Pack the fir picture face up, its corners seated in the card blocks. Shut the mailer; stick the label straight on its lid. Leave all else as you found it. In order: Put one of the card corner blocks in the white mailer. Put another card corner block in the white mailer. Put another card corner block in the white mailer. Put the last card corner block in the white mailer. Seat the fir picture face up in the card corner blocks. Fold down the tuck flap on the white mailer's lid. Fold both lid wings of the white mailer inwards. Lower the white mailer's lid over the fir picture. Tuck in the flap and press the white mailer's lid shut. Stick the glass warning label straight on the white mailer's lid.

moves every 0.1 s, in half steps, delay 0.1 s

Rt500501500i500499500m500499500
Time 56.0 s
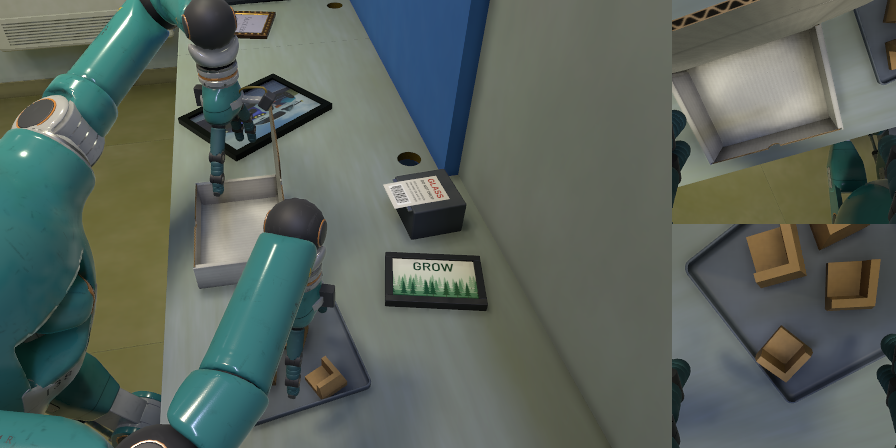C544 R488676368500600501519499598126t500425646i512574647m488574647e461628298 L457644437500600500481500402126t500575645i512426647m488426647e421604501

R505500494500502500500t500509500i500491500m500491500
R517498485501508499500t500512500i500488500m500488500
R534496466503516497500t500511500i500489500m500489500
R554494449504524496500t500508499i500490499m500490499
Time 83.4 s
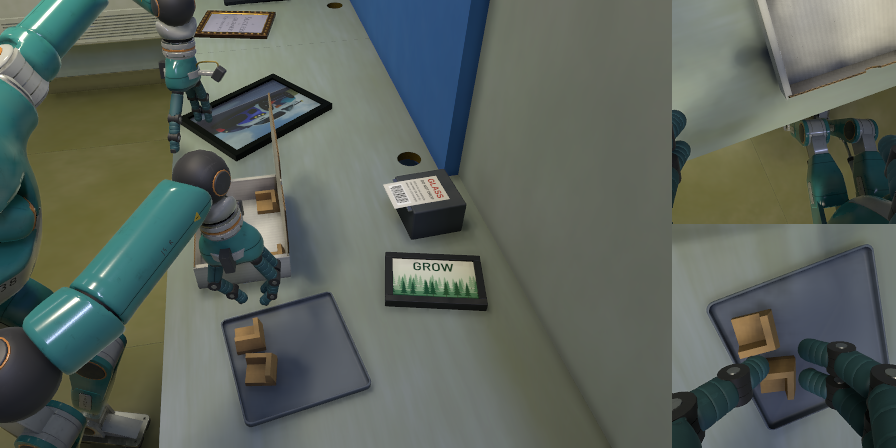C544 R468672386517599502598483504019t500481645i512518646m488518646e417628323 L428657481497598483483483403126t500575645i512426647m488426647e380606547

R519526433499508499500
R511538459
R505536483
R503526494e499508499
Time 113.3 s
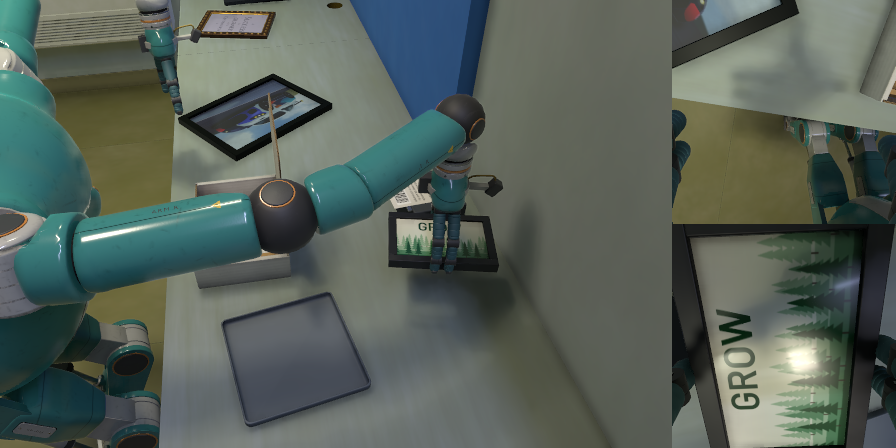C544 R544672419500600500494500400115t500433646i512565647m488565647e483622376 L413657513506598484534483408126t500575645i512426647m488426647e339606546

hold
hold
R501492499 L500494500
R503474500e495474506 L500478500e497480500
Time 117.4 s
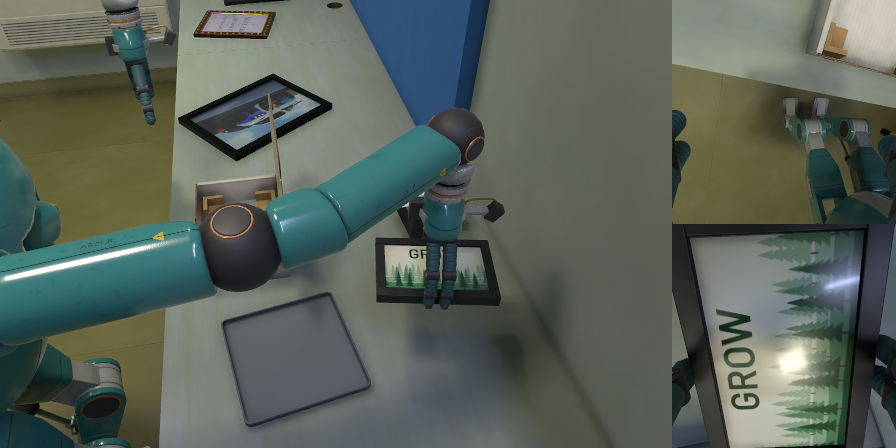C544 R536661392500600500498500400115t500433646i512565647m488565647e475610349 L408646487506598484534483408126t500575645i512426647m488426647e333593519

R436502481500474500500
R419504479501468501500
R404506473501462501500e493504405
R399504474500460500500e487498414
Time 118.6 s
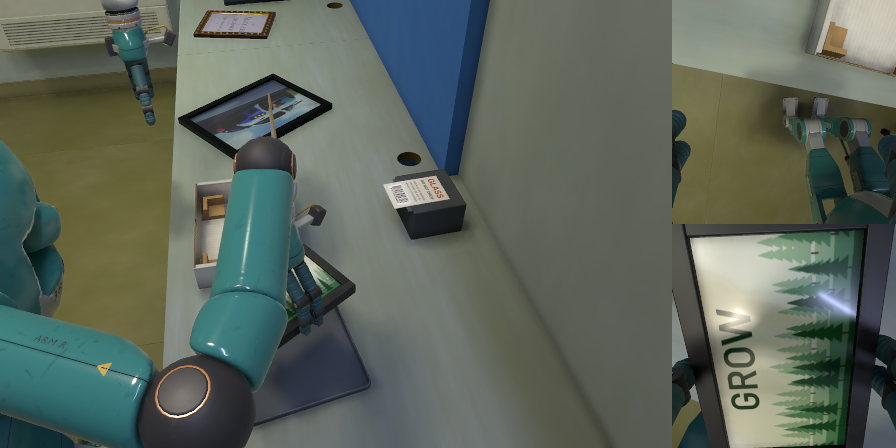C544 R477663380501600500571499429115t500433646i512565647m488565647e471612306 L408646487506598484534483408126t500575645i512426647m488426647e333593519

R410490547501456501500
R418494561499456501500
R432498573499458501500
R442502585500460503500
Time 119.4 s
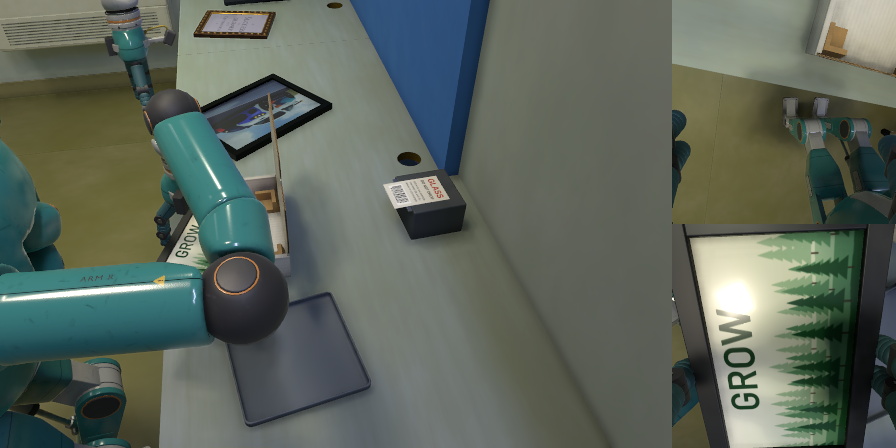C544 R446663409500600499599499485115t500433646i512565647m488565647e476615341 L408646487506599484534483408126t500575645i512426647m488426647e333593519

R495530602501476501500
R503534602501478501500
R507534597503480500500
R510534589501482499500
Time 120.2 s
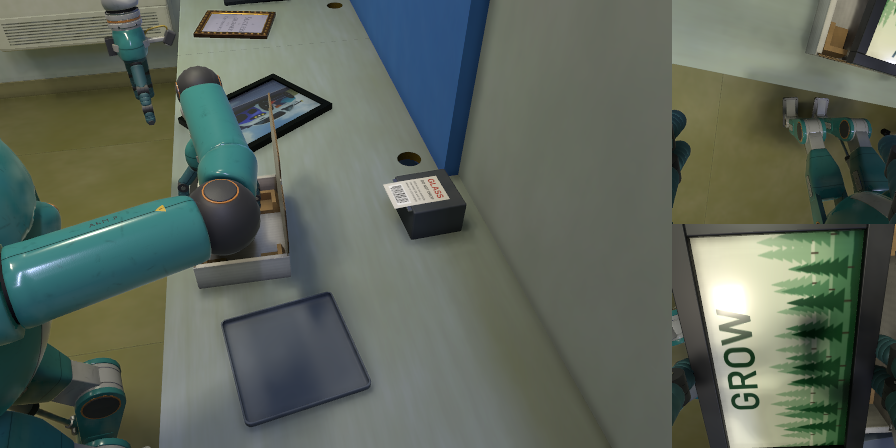C544 R445676448500600499599500515115t500433646i512565647m488565647e465621375 L408646487506598484534483408126t500575645i512426647m488426647e333593519

R503498503
hold
hold
R507502498503502500500
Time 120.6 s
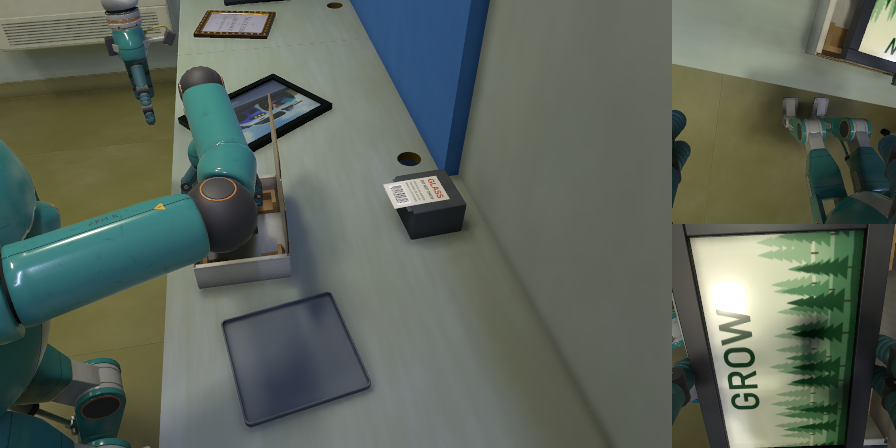C544 R446676449500600500599500516115t500433646i512565647m488565647e464621376 L408646487506598484534483408126t500575645i512426647m488426647e333593519

R516508498506500500500
R523518499510500501500
R525526499513500501500
R520534499513500501500
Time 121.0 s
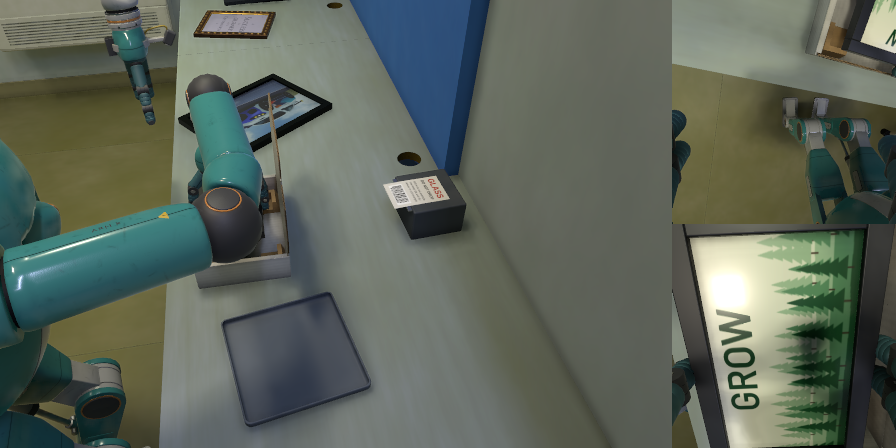C544 R449679449500600505599500516115t500433646i512565647m488565647e465623373 L408646487506598484534483408126t500575645i512426647m488426647e333593519

R508538500511500502500
R501536499509500503500e505520483
R501530499506500500500
R500522500503500500500
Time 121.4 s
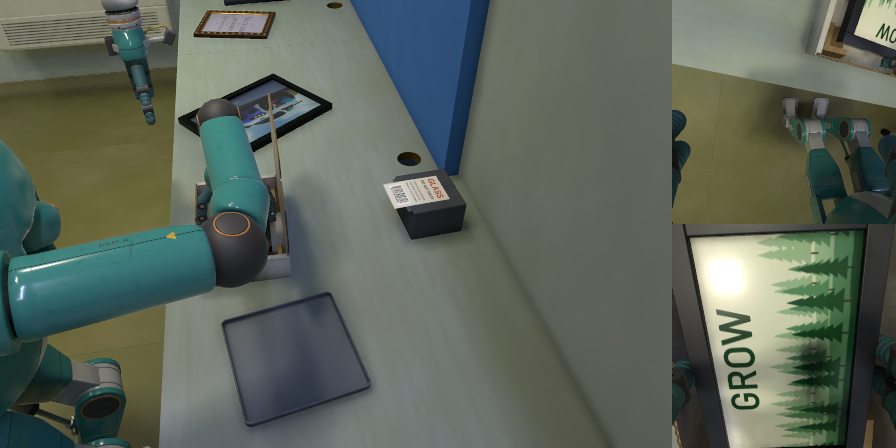C544 R452687449498599513599500516115t500433646i512565647m488565647e467628368 L408646487506598484534483408126t500575645i512426647m488426647e333593519

R500514500
R500504500
hold
hold
R501498496
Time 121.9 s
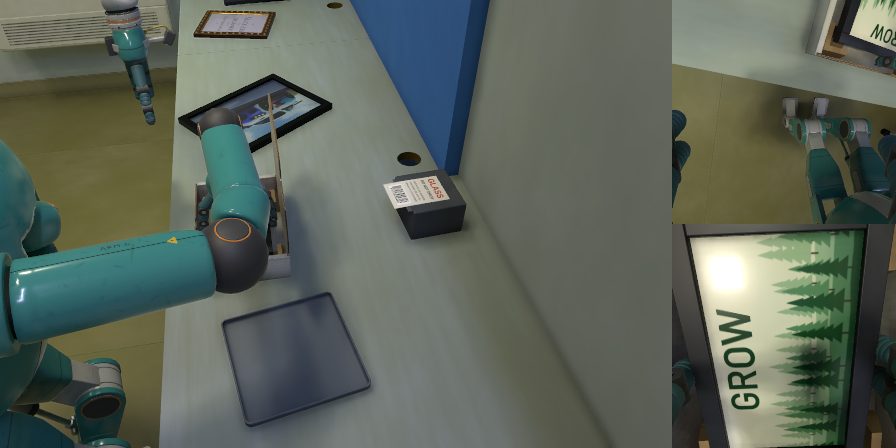C544 R451690449498599514599500516115t500433646i512565647m488565647e467630368 L408646487506598484534483408126t500575645i512426647m488426647e333593519

R503500494
R505504494496498499500
R504510496490498499500
R500512500487500499500
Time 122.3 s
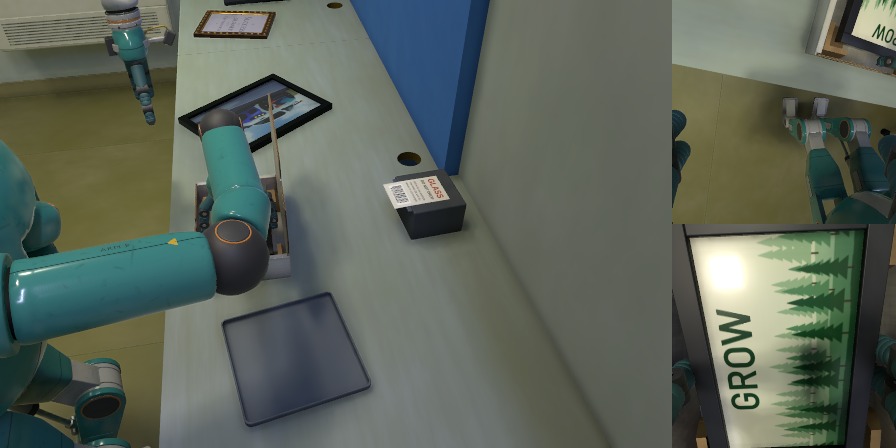C544 R452690448499599512599499517115t500433646i512565647m488565647e467630367 L408646487506598484534483408126t500575645i512426647m488426647e333593519

R500512503486500498500
R500508503489500498500
R500506503493500499500
R500502500496500499500
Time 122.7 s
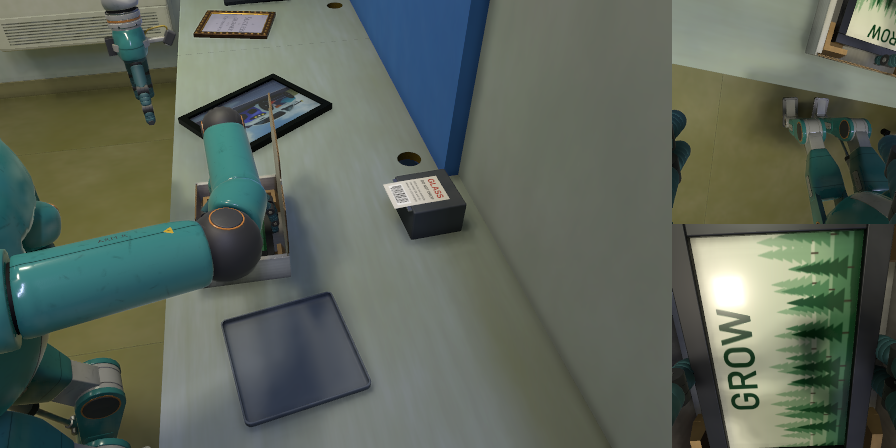C544 R452693448500600504599500517115t500433646i512565647m488565647e465630373 L408646487506598484534483408126t500575645i512426647m488426647e333593519

R500500500
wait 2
Rt500514503i500490502m500490502
Rt500505501i500497501m500497501
Rt500499500i500501500m500501500
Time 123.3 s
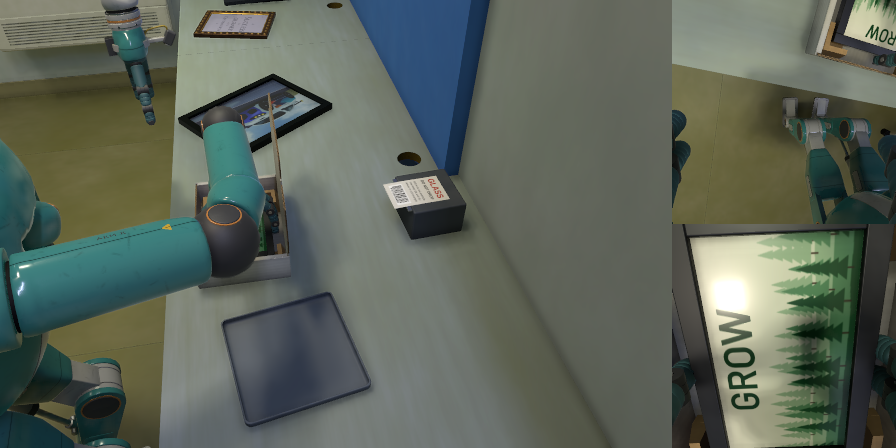C544 R452694448500600501599499517115t500433646i512565647m488565647e464630374 L408646487506598484534483408126t500575645i512426647m488426647e333593519

Rt500498500i500502500m500502500
Rt500497500i500503500m500503500
Rt500496500i500504500m500504500
hold
hold
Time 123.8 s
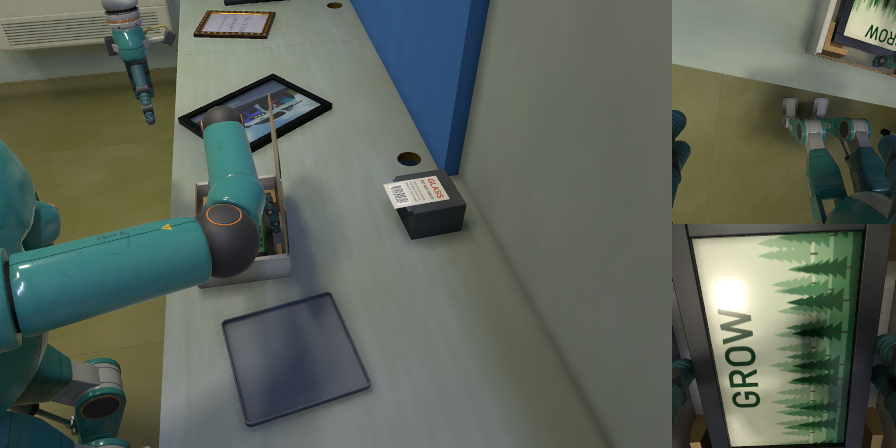C544 R452693448500600501599499517124t500428646i512570647m488570647e464630374 L408646487506598484534483408126t500575645i512426647m488426647e333593519

Rm500501500
hold
R500496500
R500480500
R500462500
R500444500499500501500i500501500
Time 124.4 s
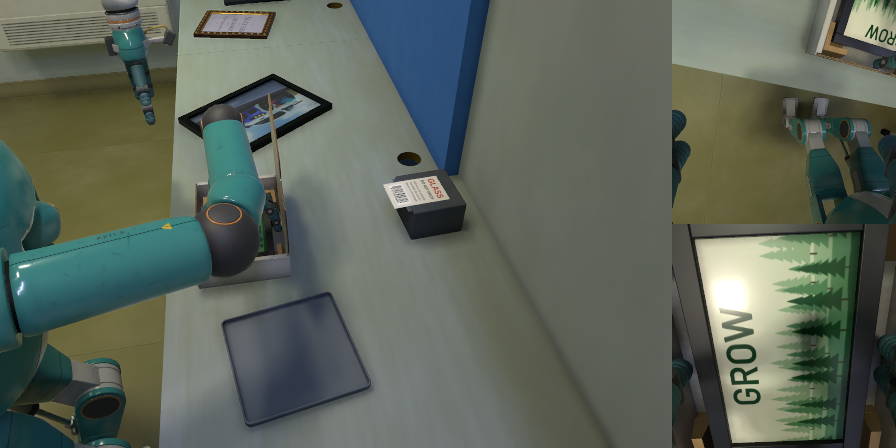C544 R452692448500600501599499517126t500427646i512571647m488571647e464629374 L408646487506598484534483408126t500575645i512426647m488426647e333593519

R500436500
R500440500
R500454500e502468504
R500476500
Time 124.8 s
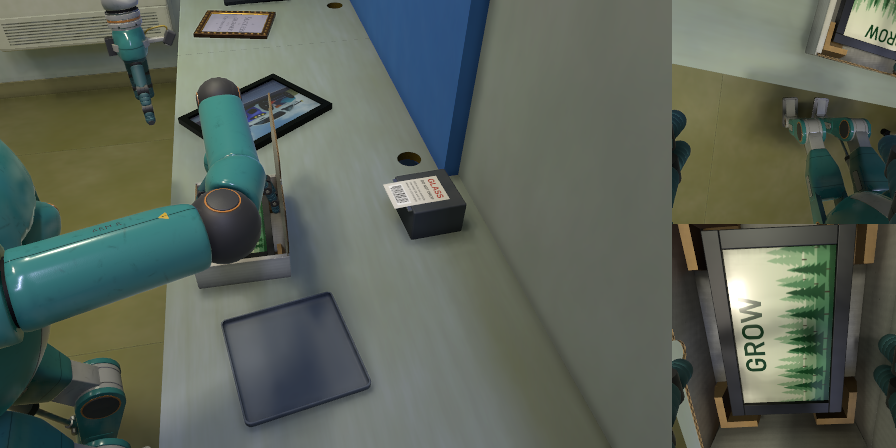C544 R452679448500600501599500517126t500427646i512572647m488571647e465623374 L408646487506598484534483408126t500575645i512426647m488426647e333593519

hold
hold
hold
R500498500499500499500 L500498500
R501484501e492512503 L500486500e499500501
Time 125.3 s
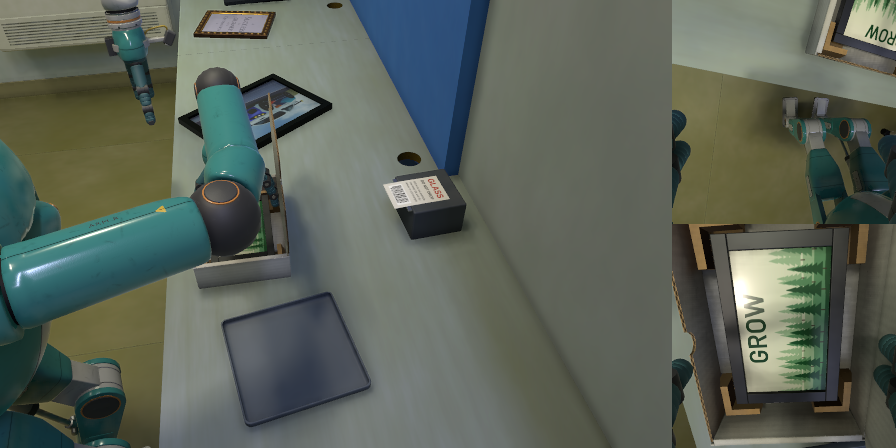C544 R452676448500600500599500517126t500427646i512572647m488571647e465620374 L408646487506598484534483408126t500575645i512426647m488426647e333593519

R501464501500500497500e482520502 L500468500500500497500e497486503
R501454501e472512501 L501454499e496464499
R500460500e466506501 L500458497e498450496
R499482499e466518504 L499478499e501456496
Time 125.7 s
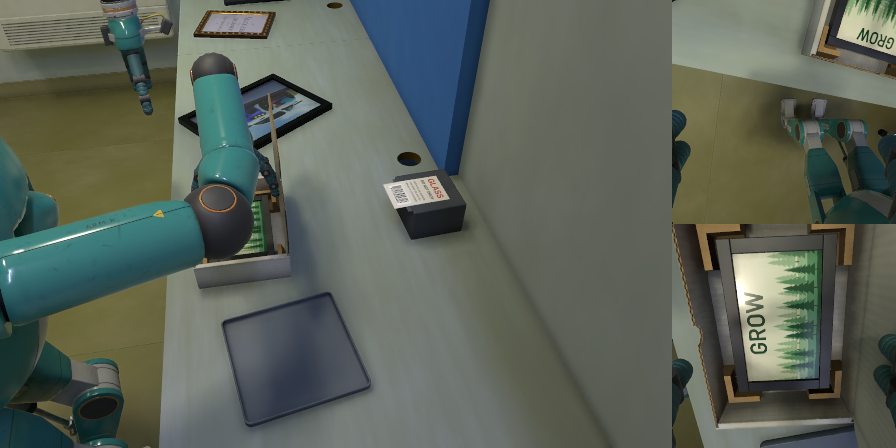C544 R453669449501600500599499517126t500427646i512572647m488571647e462622375 L408640487508598484534482408126t500575645i512426647m488426647e332589519

R499502499500500503500e473534505 L501498501500500503500e504478498
Re486532503
hold
hold
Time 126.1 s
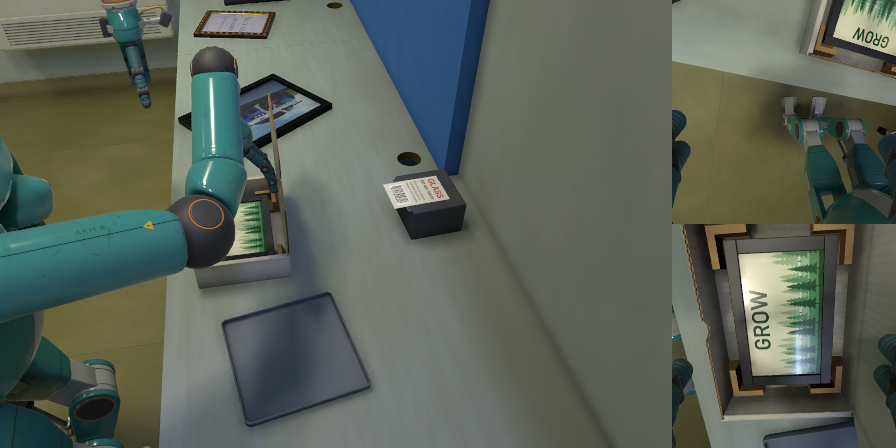C544 R452667448500600500599500517126t500427646i512572647m488571647e456628375 L408637487506599484534483408126t500575645i512426647m488426647e333583518

hold
R497490492506496500500t500504500i500496500m500496500e514492483 L500498500t500496500i500504500m500504500
R495480482514490502500t500512500i500488500m500488500e530486459 L500494500t500488500i500512500m500512500
R492460468527480503500t500512500e546482425 L500492500t500488500i500512500m500512500
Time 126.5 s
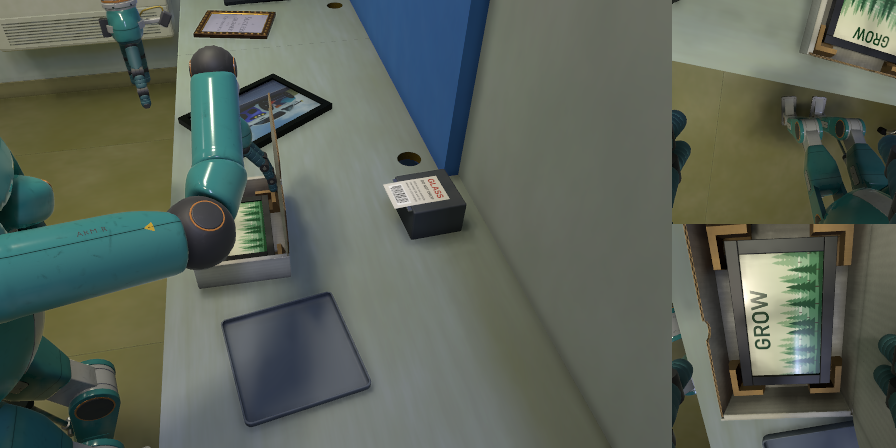C544 R452666448500600502598500518126t500428646i512571647m488571647e457627374 L408637487506599484534483408126t500574646i512427647m488427647e333583518

R489442454538472503500t500510500i500489500m500489500e548490402 L500492500t500490500i500511500m500511500
R488426442542466501500t500506500i500489500m500489500 Lt500493500i500511500m500511500
R492418438545466499500t500505500i500489500m500489500 Lt500494500i500511500m500511500
R501414441547468497500t500505500i500489500m500489500 Lt500494500i500511500m500511500
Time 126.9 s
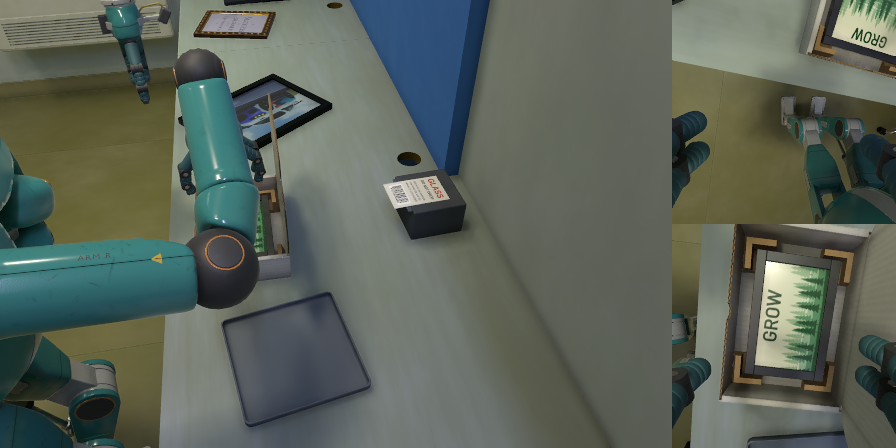C544 R450657441497597523594495533101t500440646i512559647m488558647e467625355 L408636487506599484534483408105t500562646i512440647m488440647e332583518

R511412444545468496500t500506500i500489500m500489500 Lt500494500i500511500m500511500
R531418452544470492500t500508500i500489500m500489500 Lt500493500i500511500m500511500
R551430460545474490500t500508500i500489500m500488500 Lt500492500i500511500m500511500
R572452467543476489500t500509500i500488500m500488500 Lt500492500i500511500m500511500
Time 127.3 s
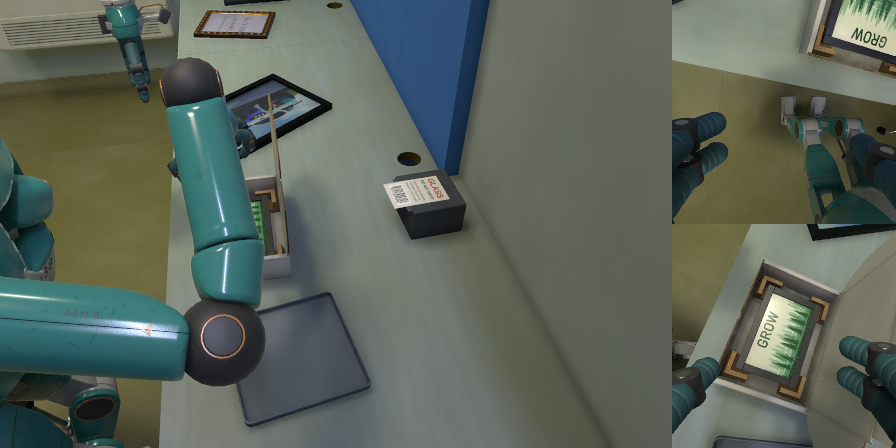C544 R453635428490582557582474552079t500447646i512544647m488543647e469628332 L408636487506598484534483408082t500554646i512454647m488454647e332583518

R587476472541478489500t500509500i500488500m500488500 Lt500491500i500512500m500512500
R590500474536482487500t500509500i500495500m500495500 Lt500491500i500511500m500511500
R583516476531486488500t500509500i500494500m500495500 Lt500491500i500505500m500505500
R559520481521490492500t500511500 Lt500490500i500505500m500505500
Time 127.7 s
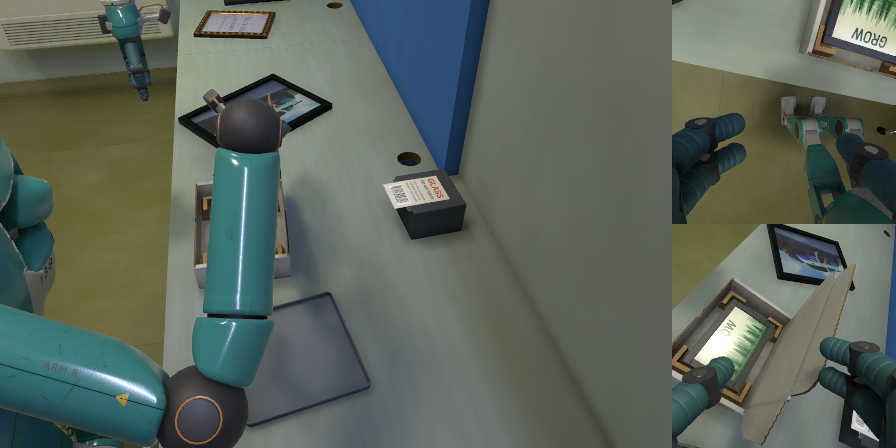C544 R470628422485562577570452552056t500458646i512532647m488531647e465636317 L408636487506599484534483408059t500544646i512467647m488467647e332583518

R536518487513494495500t500501499i500498499m500498499 Lt500489500
R515510495t500507498i500493498m500493498 L500500500t500497499i500504499m500504499
R506504500501500499500t500504500i500499500m500499500 Lt500490498i500510498m500510498
Rt500507499i500496499m500496499 Lt500497499i500501499m500501499
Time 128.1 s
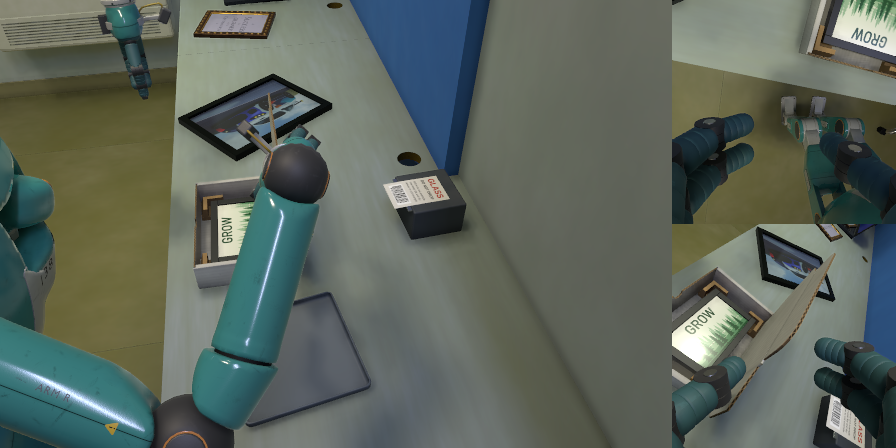C544 R479632419483553583566443550046t500465645i512528646m488528646e462641313 L408636487506599484534483408044t500533646i512472647m488472647e333583518

Rt500515497i500491498m500491498 Lt500490498i500505499m500505499
Rt500502500i500499500m500499500 Lt500500501i500495501m500495501
Ri500504501m500504501
Rt500494502 L502498504497498500500i500496501m500496501
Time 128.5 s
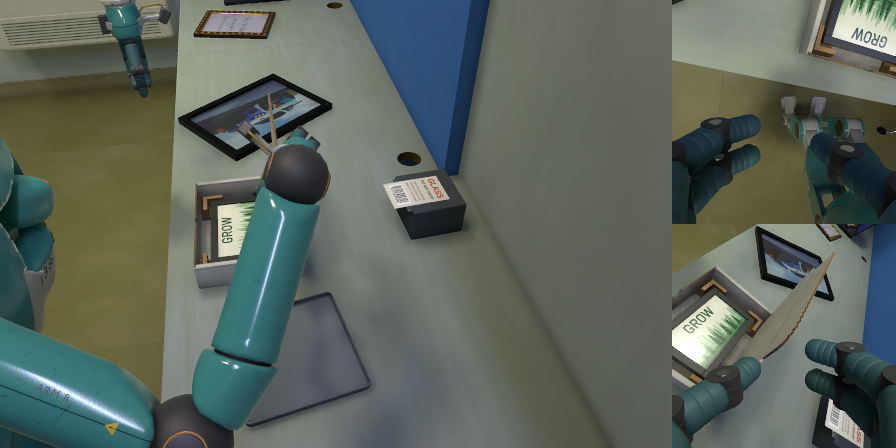C544 R479632419484553583565443550027t500477644i512521645m488521645e462641313 L408636487506599484534483408033t500526644i512476646m488476646e333583518

L504498507494494500500
L506498511492490500500
L509498514490488499500e497520506
L512498519486486498500e496526507
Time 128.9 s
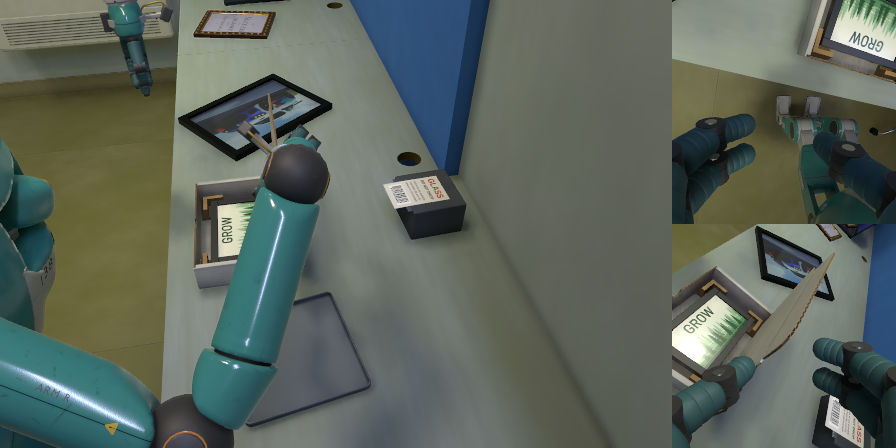C544 R479632419484553583565443550039t500471645i512528646m488528646e462641313 L409635488507598481538479410039t500529646i512472647m488472647e332584519

L513496521483486498500e496526507
L516496521482484499500e500528508
L521500522479482499500e505536510
R500500500 L523502522476482499500e507538510
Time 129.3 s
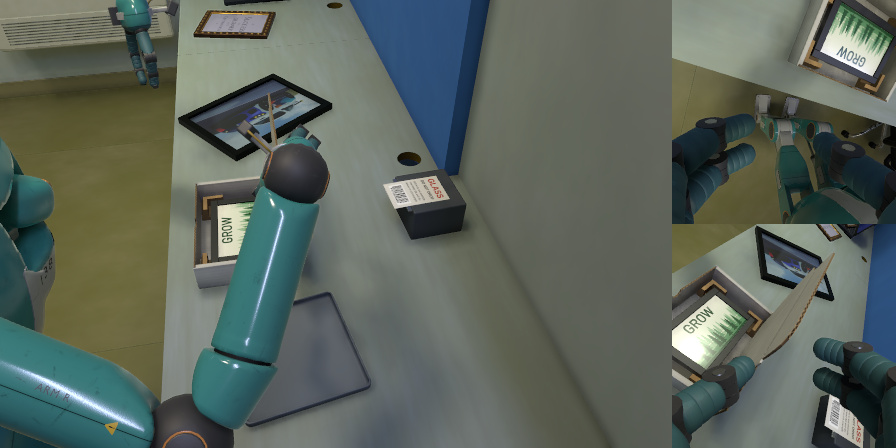C544 R479632419484553583565443550040t500471646i512528646m488528646e462641313 L411635493511595470547468418039t500529646i512472647m488472647e332590520

L525504523473482499500e512534508
L530504520472482501500e516540509
L535506519470484502500e523544511
Re500500500 L539506514470486502500e531540507
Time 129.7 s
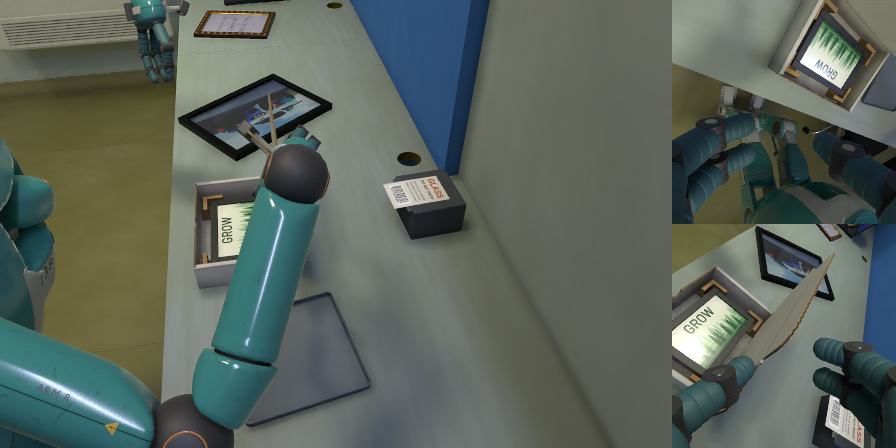C544 R479632419484553583565443550040t500471646i512528646m488528646e462641313 L417635497516587453558453433039t500529646i512472647m488472647e334598522

L543508510470488502500e540536507
L548510504469488504500e544536506
L552510500470490505500e551532504
L554510495473494505500e554528501
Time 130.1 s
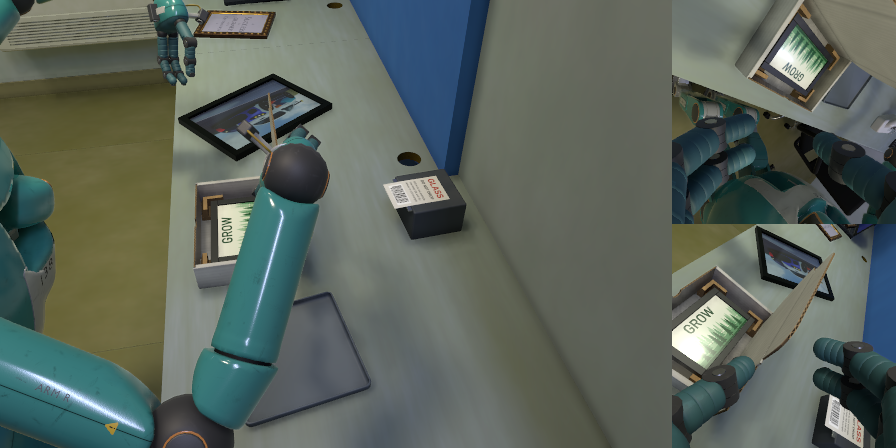C544 R479632419484553583565443550040t500471646i512528646m488528646e462641313 L427636499520574436564441451039t500529646i512472647m488472647e343607524

L556506490475496506500e561520499
L559506487478496509500e566514496
L560504482480498509500e569508494
L559496481485500508500e566500491
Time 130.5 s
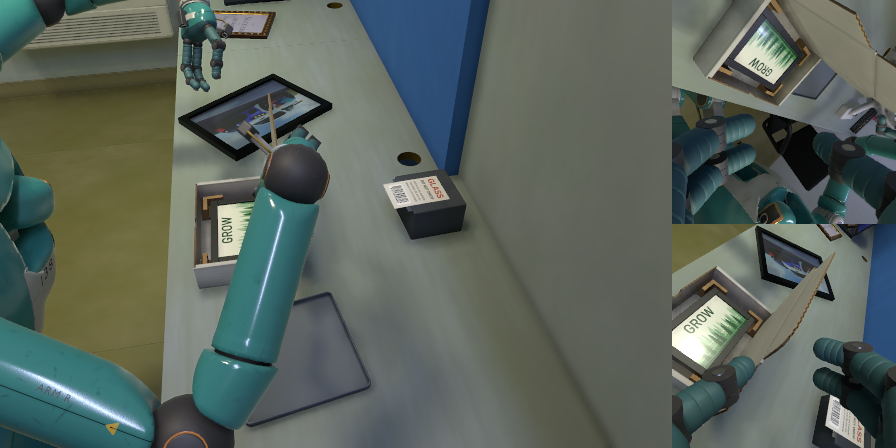C544 R479632419484554583566443550040t500471646i512528646m488528646e462642313 L439638497518561423569436466039t500529646i512472647m488472647e356612524

L556498478488500507500e568496489
L554494477489500509500e560492485
L550488479493500507500e560484485
L547490479496500507500e556482484
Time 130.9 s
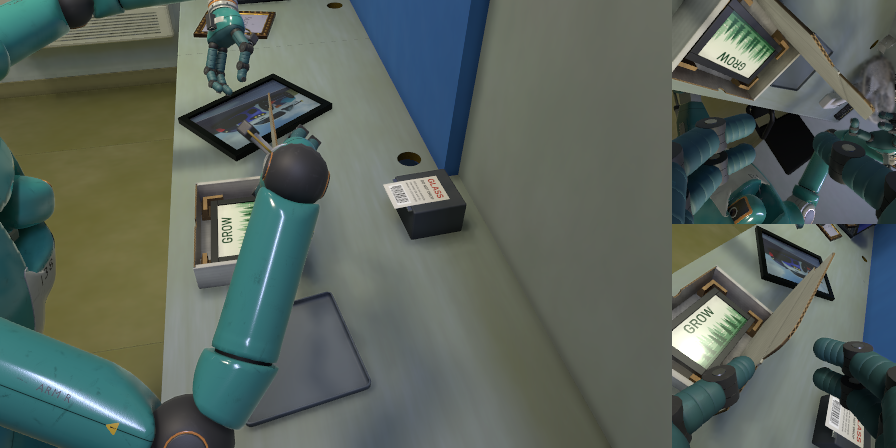C544 R479631419484553583565443550040t500471646i512528646m488528646e462641313 L451636492514553417573437473039t500529646i512472647m488472647e371611521

L545486482497500506500e549480483
L539484485499500504500e543478483
L533484485502500504500e538478483
L529484486502500504500e533480485
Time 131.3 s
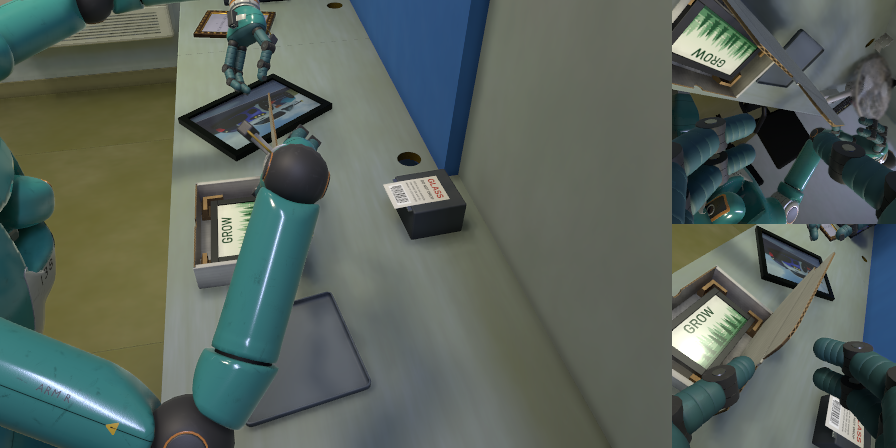C544 R479632419484553583565443550040t500471646i512528646m488528646e462641313 L461633488511552415576440474039t500529646i512472647m488472647e382607518

L524486489e526482486
L518490492501500501500e520486491
L513490495501500501500e512488493
L507498496
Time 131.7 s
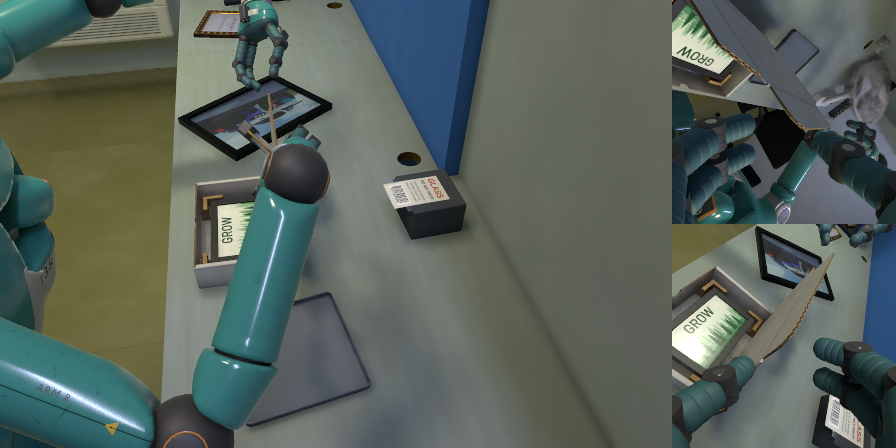C544 R479631419484553583565443550040t500471646i512528646m488528646e462641313 L466630486510552416577442473039t500529646i512472647m488472647e388603515

hold
hold
hold
R498508511 L501508490
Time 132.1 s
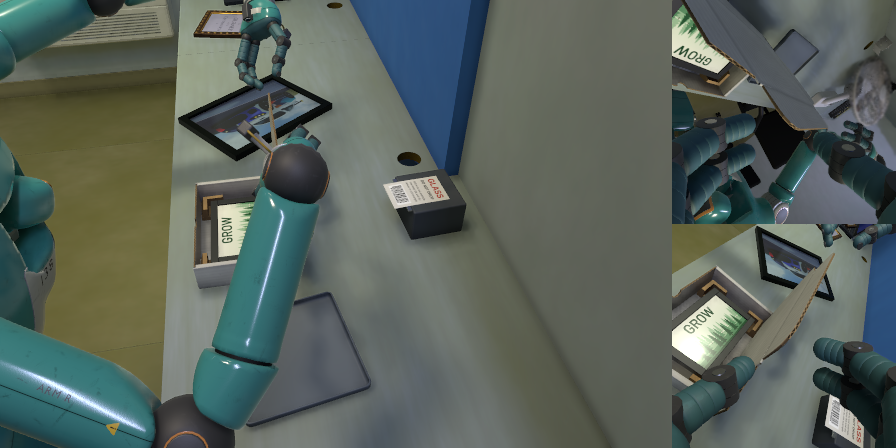C544 R479632419484553583565443550040t500471646i512528646m488528646e462642313 L467630485510553416578443473039t500529646i512472647m488472647e390602514

R495518523 L504516479501498499500
R494528536500500497500 L503524465503498497500
R492532544500500492500 L504530455503498494500
R493528543500502486500 L506530456504498487500
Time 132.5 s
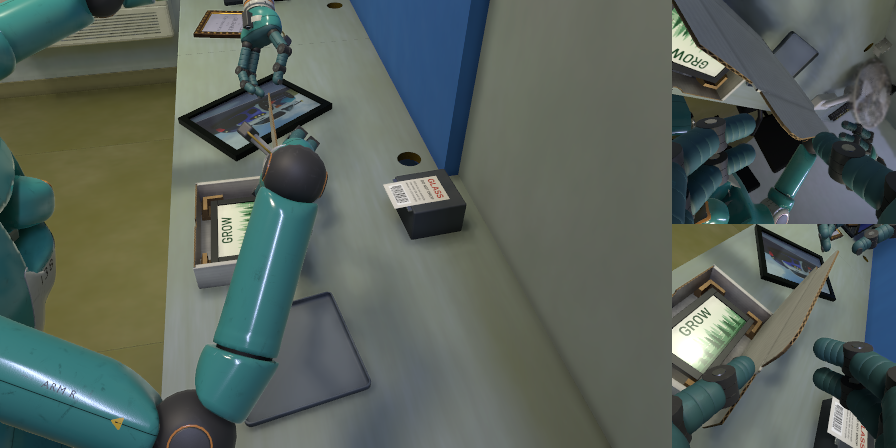C544 R479634422484553583565443550040t500471646i512528646m488528646e462643316 L468632482511553416577442473039t500529646i512472647m488472647e388603515

R497522533499504480500 L506522467508496480500
R502514518499506472500 L507514484509494473500
R507508507500506465500 L507510496510494469500
R507506501503504459500 L506510500509498462500
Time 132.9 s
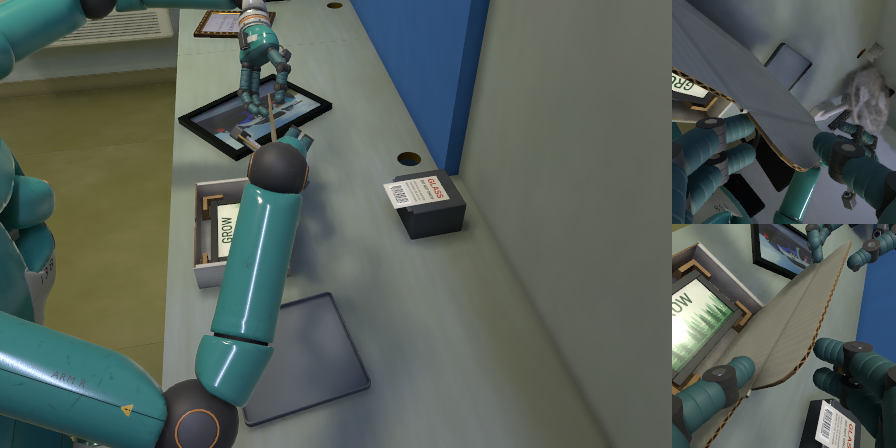C544 R478640431494556583557434549040t500471646i512528646m488528646e462645320 L470638474521556420569433472039t500529646i512472647m488472647e383605518

R506508500506500456500 L503514500504504457500
R500512500507496454500 L499516501503510456500
R494514497510492454500i500499500 L494518500501514455500
R489516498510488454500 L490522499500518456500i500499500e479530505
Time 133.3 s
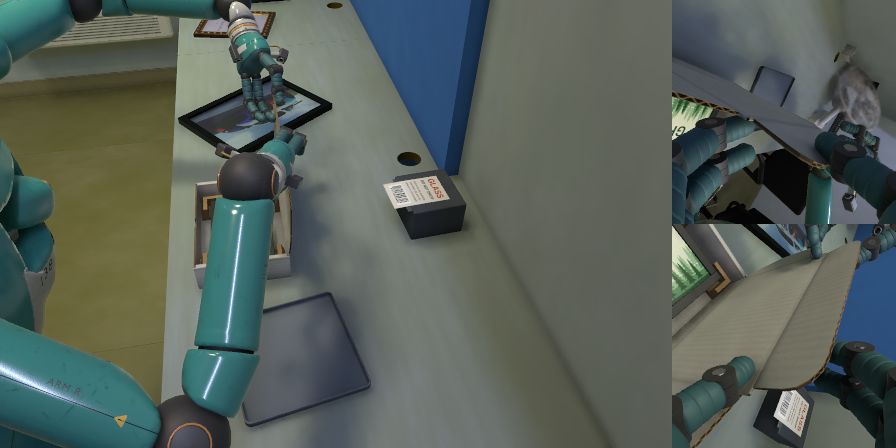C544 R479642431512551585532417545041t500471646i512530647m488528646e460647316 L470640474536551421546417467041t500531646i512473646m488472647e375608520

R487518499510484454500i500496500 L489526498501522458500t500497499
R489524498508482456500 L490528499502526460500t500495499i500497501
R489530498507482457500i500493499 L490534499503526465500
R489536498504486457500 L490538499503518473500t500496499i500498501m500501500
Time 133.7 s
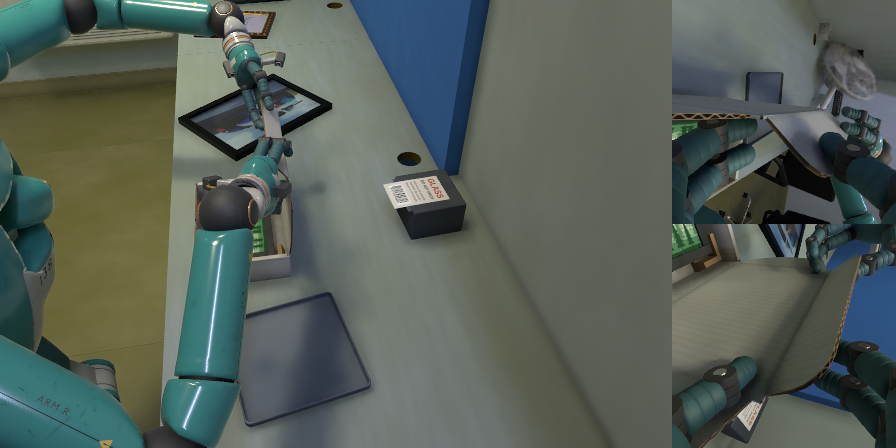C544 R477644430518538591498408539041t500472645i512533647m488528646e455652309 L468644474538539416512408462042t500533646i512474646m488472647e372615521

R489538498504490457500t500498500i500491498 L493540499502510483500t500494498i500502500m500503499
R489540498503492462500t500497500i500490498 L496536499501506496500t500491498i500506499m500506499
R491538497502494469500i500490498 L499532501500502506500t500489498m500506499
R496530499501498479500t500496501 L501524501500500508500i500505499m500505499
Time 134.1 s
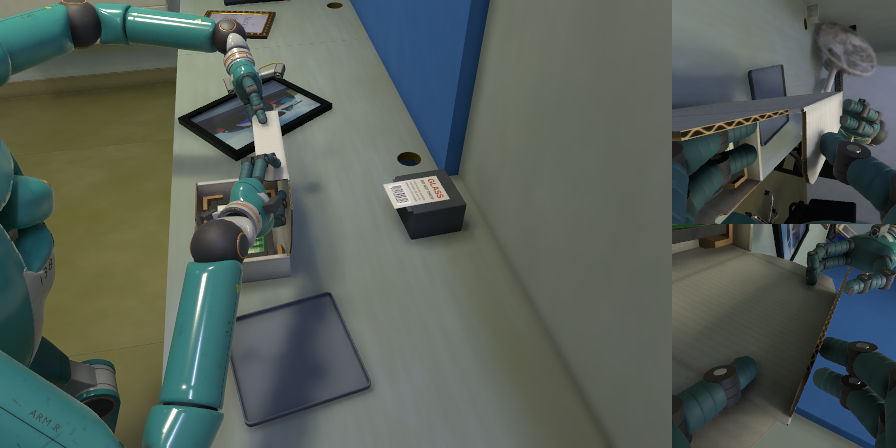C544 R474651430521528594467412534040t500472645i512531647m488528646e449656304 L466651473535536414496408460040t500532645i512475646m488475646e372621520

R500516500i500492498 Lt500492499i500502500m500502500
R504498501499500504500 L499500501500500500500t500495499i500499500m500499500
R509482503496502519500i500496499 L499488501500500497500t500500501i500493501m500493501
R510468501495506534500i500497500 L499474501501500501500t500501500
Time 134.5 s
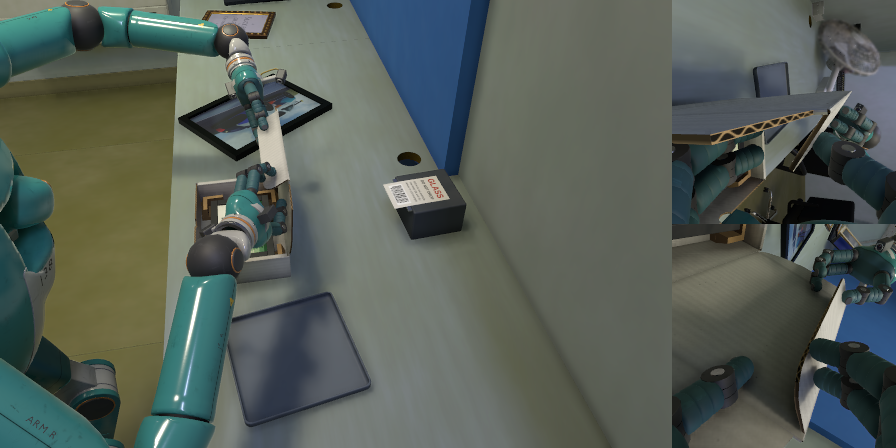C544 R473654430522526594460414533040t500470646i512525646m488528646e447658303 L466653473534536413498408460032t500528645i512479646m488479646e372622520

R508462500494508547500t500501500i500498500 L497464500499498510500
R506462500493512551500t500502500i500499500 L497462500498490523500t500501500
R501468499492514550500i500499500 L494466503495484534500
R494468483493512540500i500500501 L489466517495482531500
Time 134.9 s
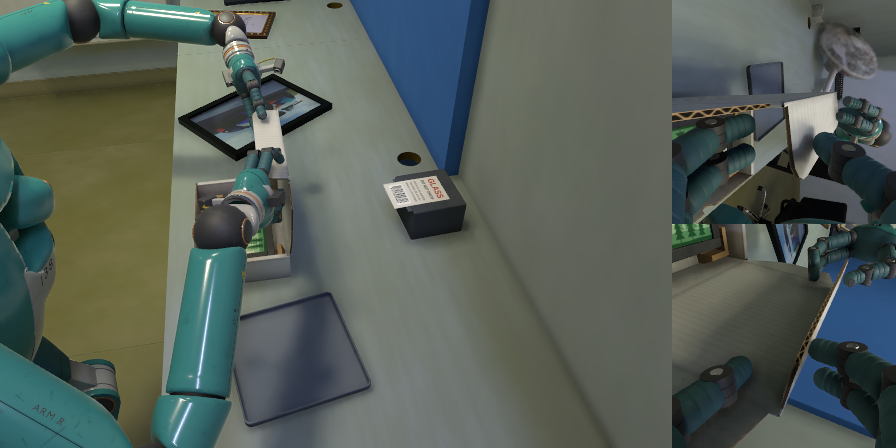C544 R475646430518536592490408538040t500470646i512524646m488528646e453653307 L466646473534539414506408461039t500529645i512472646m488472646e371617521

R490466464495510528500i500503501 L484466534497486524500
R487464444498506517500i500504501 L475462550499492516500
R484466435497502509500 L469464559499496510500
R487470444i500502500 L475470553e485474505
